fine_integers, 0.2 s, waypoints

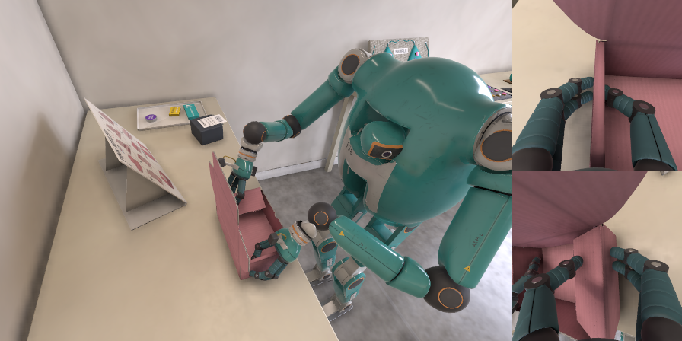R 506 -115 64, 47 36 -81, -2 -91 -42, 40, tips 0 -29 145, 12 27 146, -12 30 146. L 514 109 29, 75 -2 -67, -2 -100 1, 5, tips 0 11 144, 12 -11 146, -12 -12 145. Base. Camera 677 429 699, -32 -68 -66, -92 38 4
50617,-11545,6392,-26419,1689,-6474,4009,0,-2868,14457,1151,2667,14583,-1152,3037,14573,51364,10868,2857,28493,-199,12766,523,0,1122,14376,1152,-1072,14629,-1151,-1151,14549,0,0,0

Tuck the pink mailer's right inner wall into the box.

50656,-11645,5549,-27746,1345,-7272,3410,0,-2551,14434,1152,2369,14583,-1151,2721,14536,51542,10878,1826,28340,-137,13344,0,0,481,14116,1152,-266,14328,-1151,-719,14392,8,-14,-1
